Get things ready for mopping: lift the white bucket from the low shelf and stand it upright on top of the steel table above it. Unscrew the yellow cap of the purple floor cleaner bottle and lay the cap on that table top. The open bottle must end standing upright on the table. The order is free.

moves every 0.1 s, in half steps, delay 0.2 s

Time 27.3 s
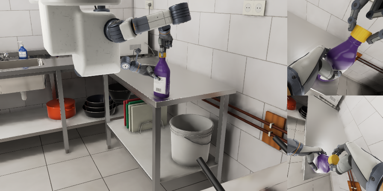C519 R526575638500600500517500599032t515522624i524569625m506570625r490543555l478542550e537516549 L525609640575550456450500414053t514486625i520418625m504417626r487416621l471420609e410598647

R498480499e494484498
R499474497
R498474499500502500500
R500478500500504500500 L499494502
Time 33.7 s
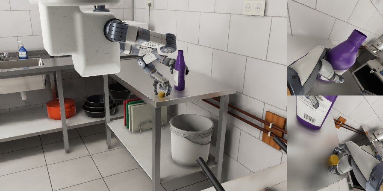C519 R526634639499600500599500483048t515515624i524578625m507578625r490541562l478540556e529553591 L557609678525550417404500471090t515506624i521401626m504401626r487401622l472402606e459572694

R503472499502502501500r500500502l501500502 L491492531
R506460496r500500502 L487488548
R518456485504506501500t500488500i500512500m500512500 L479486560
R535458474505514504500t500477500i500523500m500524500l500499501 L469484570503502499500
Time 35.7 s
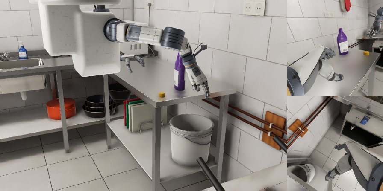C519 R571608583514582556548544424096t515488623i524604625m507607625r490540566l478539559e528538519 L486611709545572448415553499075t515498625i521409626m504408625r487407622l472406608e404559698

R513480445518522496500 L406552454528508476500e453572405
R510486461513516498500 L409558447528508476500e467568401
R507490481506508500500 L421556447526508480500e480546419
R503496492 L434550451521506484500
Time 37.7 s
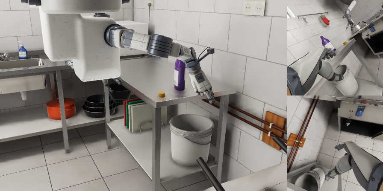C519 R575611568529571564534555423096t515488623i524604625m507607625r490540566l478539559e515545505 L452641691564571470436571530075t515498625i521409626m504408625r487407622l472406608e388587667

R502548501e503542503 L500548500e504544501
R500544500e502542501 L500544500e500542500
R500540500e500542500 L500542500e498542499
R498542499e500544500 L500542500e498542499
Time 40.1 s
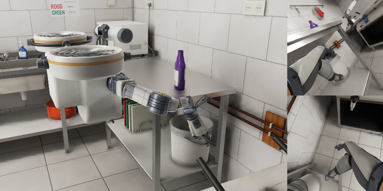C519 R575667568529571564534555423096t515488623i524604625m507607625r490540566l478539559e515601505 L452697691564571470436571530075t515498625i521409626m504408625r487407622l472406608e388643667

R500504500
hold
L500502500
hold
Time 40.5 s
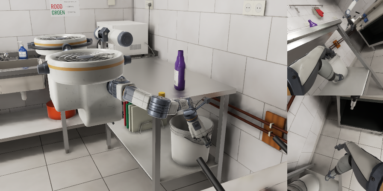C519 R575668568529571564534555423096t515488623i524604625m507607625r490540566l478539559e515603505 L452698691564571470436571530075t515498625i521409626m504408625r487407622l472406608e388644666

hold
L506502500500496500500
L516500502500492500500
L534500501500486500500
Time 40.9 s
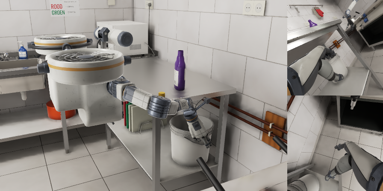C519 R575668568529571564534555423096t515488623i524604625m507607625r490540566l478539559e515603505 L452698691564571470436571530075t515498625i521409626m504408625r487407622l472406608e388644666

L552502502500480500500
L570502501500474500500
L582502501500468500500
L590500502502464501500e512524460
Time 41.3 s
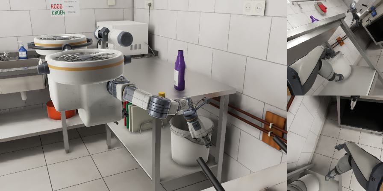C519 R575668568529571564534555423096t515488623i524604625m507607625r490540566l478539559e515603505 L464698692568571480432571520075t515498625i521409626m504408625r487407622l472406608e389648661

L590500502502464501500e517524464
L593502501501466498500e526530469
L595504502501472498500
L592508503502480501500
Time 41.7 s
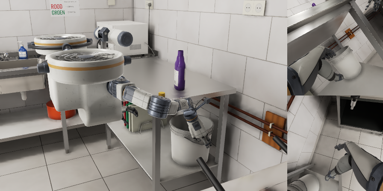C519 R575668568529571564534555423096t515488623i524604625m507607625r490540566l478539559e515603505 L481698693570571496429570504075t515498625i521409626m504408625r487407622l472406608e391652655

L592510503502488501500
L594514504500494500500
L594516505
L594516505e571522527
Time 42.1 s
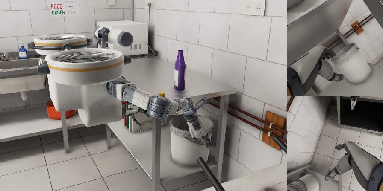C519 R575668568529571564534555423096t515488623i524604625m507607625r490540566l478539559e515603505 L504700694570571506429570494075t515498625i521409626m504408625r487407622l472406608e404661654

L592516505e574518526
L585514505e574514520
L575512503e567510513
L556510503e554506509
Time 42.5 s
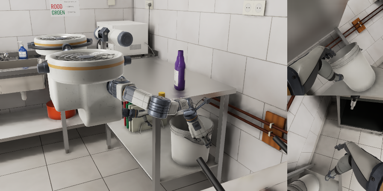C519 R575668568529571564534555423096t515488623i524604625m507607625r490540566l478539559e515603505 L524704696570571506429571494075t515498625i521409626m504408625r487407622l472406608e421665660

L537508503e537504504
L521504501e521502501
Le506500500
L500500500
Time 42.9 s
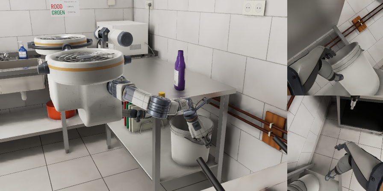C519 R575668568529571564534555423096t515488623i524604625m507607625r490540566l478539559e515603505 L533705696570571506429570494075t515498625i521409626m504408625r487407622l472406608e430666661

hold
L500500500m500501500r500501500l500501500
L504502501t500496500i500504500m500505500r500505500l500505501
L509504503l500505501
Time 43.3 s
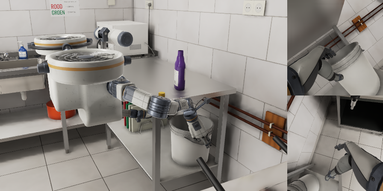C519 R575668568529571564534555423096t515488623i524604625m507607625r490540566l478539559e515603505 L533705696570571506429570494075t515498625i521409626m504408625r487407622l472407608e430666661

L516510508t500496500i500504500m500505500r500505500l500503500
L525516513t500495500i500505500m500505500r500505500l499500499
L531522515t500499500i501500500m500501500r500505500l499500499
L535526515t500487500i500506500m500503500r500505500l499500498
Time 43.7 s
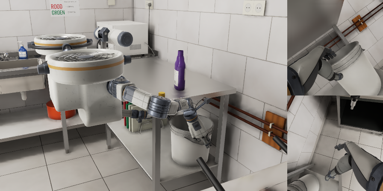C519 R575668568529571564534555423096t515488623i524604625m507607625r490540566l478539559e515603505 L536707697570571506429570494066t515494625i521413626m504414625r487413622l474416611e433666661

L535528515502500501500t500496500i500504500m500505500r500505500l499498498
L531528509t500496500i500504500r500505500l499503498
L525526507t500498500i500505500m500505500l499502499
L520522503t501487498i500507499m500502499l500503500
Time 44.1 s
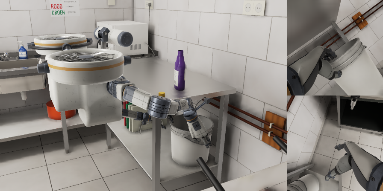C519 R575668568529571564534555423096t515488623i524604625m507607625r490540566l478539559e515603505 L544713701570571506429571494053t515487625i521419626m504419625r487420622l473418609e449664663

L515516501t502470493i500515497m500507498
L509512499t500493499i500505500m500504500
L504508499t499511502i500496501m500500501
Lt499520503
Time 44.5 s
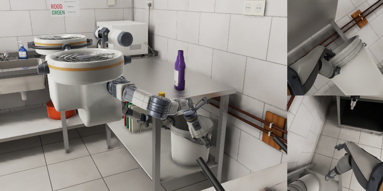C519 R575668568529571564534555423096t515488623i524604625m507607625r490540566l478539559e515603505 L547717701570571507430571494025t516467621i521430624m504425624r487422622l472420609e456661665

Lt499511501
Lt500503500
Lt500498500i500501500m500501500r500501500
Lt500494500i500505500m500505500r500505500l500501500
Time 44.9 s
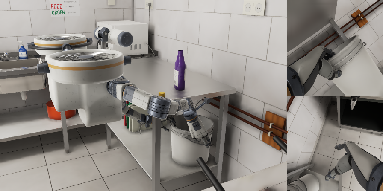C519 R575668568529571564534555423096t515488623i524604625m507607625r490540566l478539559e515603505 L548717701570571507429571494046t515484624i521423625m504423625r487422622l473419609e458660666

hold
Lt500496500i500505500m500505500r500505500
Lt500496500i500505500m500505500r500505500
Li500505500m500505500r500505500
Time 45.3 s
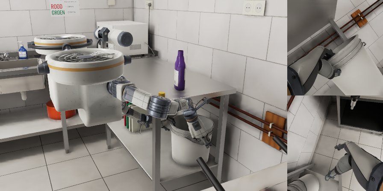C519 R575668568529571564534555423096t515488623i524604625m507607625r490540566l478539559e515603505 L548717701570571506429570494035t515479624i521428625m504428625r487427622l473418609e458660666

Lt500497500i500505500m500505500r500505500
Lt500496500i500499500m500505500r500505500
Lm500505500r500505500
Lt500496500m500505500r500505500
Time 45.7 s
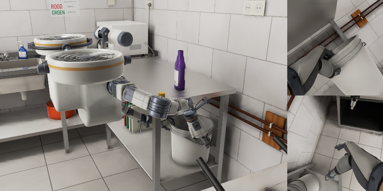C519 R575668568529571564534555423096t515488623i524604625m507607625r490540566l478539559e515603505 L548717701570571507429571494027t515475624i521432626m504435625r487433622l473419609e458660666

Lt500496500m500505500r500500499
Lt500496500m500505500r500500499
Lt500496500m500505500
Lt500496500m500505500
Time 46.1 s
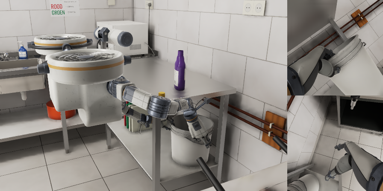C519 R575668568529571564534555423096t515488623i524604625m507607625r490540566l478539559e515603505 L548717701570571507429570494020t515470624i521430626m504441625r487434621l473419609e458660666

Lt500496500m500505500r501500500
Lt500496500m500501499r501500500
Lt500496500m500500499r500500501
Lt500496500r499500500
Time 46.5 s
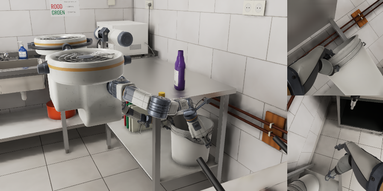C519 R575668568529571564534555423096t515488623i524604625m507607625r490540566l478539559e515603505 L548717701570571507429570494013t515465624i521430626m504444626r488434621l473419609e458660666

Lt500496500
Lt500492497i500506499m500504498r500502499
Lt502476489i499514496m501508496r501504499l500503500
Lt505464479i499521493m501512494r501506498l500504501
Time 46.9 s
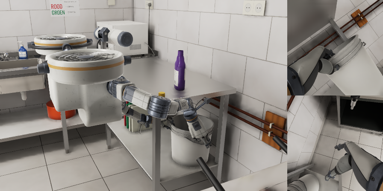C519 R575668568529571564534555423096t515488623i524604625m507607625r490540566l478539559e515603505 L548718701570571507429570494011t515463625i521431625m504443626r487433621l473418609e458660666

Lt505463478m501512494l500505501
L500494500i500515496r500504499
L500490500499500497500i500513497l499503500
L497484501499500496500i500512497
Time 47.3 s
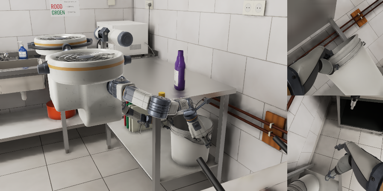C519 R575668568529571564534555423096t515488623i524604625m507607625r490540566l478539559e515603505 L548718701570572507429570494004t516461623i520438623m505446624r488437620l473420609e458660666

L496478501
L494474500500500494500i500514496l500504500
L492468499
L491466501501500492500m500509496
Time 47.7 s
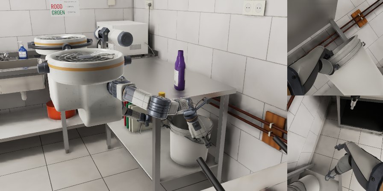C519 R575668568529571564534555423096t515488623i524604625m507607625r490540566l478539559e515603505 L547715701570571506429570494005t516462623i521436624m505447624r488437621l473421609e453662664

L492466499501500490500
L494472498
L494478498501500492500
hold
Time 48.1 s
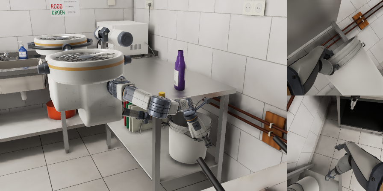C519 R575668568529571564534555423096t515488623i524604625m507607625r490540566l478539559e515603505 L545710701571570506430571494005t516462623i521436624m505447625r488438620l473422609e447664663

hold
L500492500501500492500
hold
L499494497501500492500
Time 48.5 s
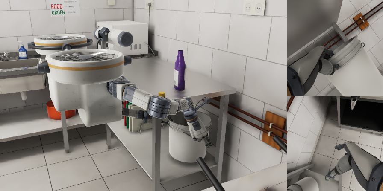C519 R575668568529571564534555423096t515488623i524604625m507607625r490540566l478539559e515603505 L545709701572570506431572494005t516462623i521436624m505447625r488438620l473422609e446664663

L493496495
L487494495
L478494496e471504503
L468494495499502496500e461504503
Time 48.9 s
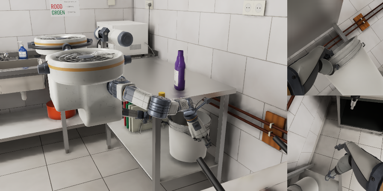C519 R575668568529571564534555423096t515488623i524604625m507607625r490540566l478539559e515603505 L544708701572569506431573494005t516462623i521436624m505447625r488438620l473422609e445665662

L453494494499504496500e453506496
L441492492501504496500e446504491
L431490492502506494500e438500491
L419490495500508494500e432498493
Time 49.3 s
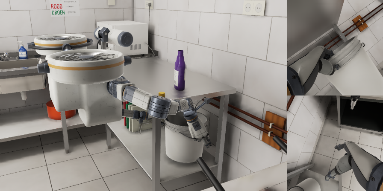C519 R575668568529571564534555423096t515488623i524604625m507607625r490540566l478539559e515603505 L534708699572570505430572495005t516462623i521436624m505447625r488438620l473422609e434665663

L410490496500510494500e431494492
L406490496500512494500e432490493
L403488498500512494500e435486492
L404488496500512494500e441482494
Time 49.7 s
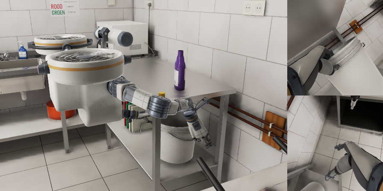C519 R575668568529571564534555423096t515488623i524604625m507607625r490540566l478539559e515603505 L518707698572570501430572500005t516462623i521436624m505447625r488438620l473422609e422664662

L404490496500512494500e445480493
L403490498498512493500e451480495
L403490498498512493500e455478495
L403490498500512494500r500502500l501503500e459478496
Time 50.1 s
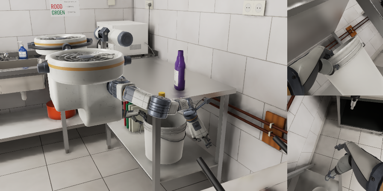C519 R575668568529571564534555423096t515488623i524604625m507607625r490540566l478539559e515603505 L497706697571570494430572506005t516462623i521436624m505447625r488438620l473422609e407660662

L406492496500512494500e463478497
L406492496498514493500e468476499
L406490495498514493500e471476503
L409488493498514493500e473476503
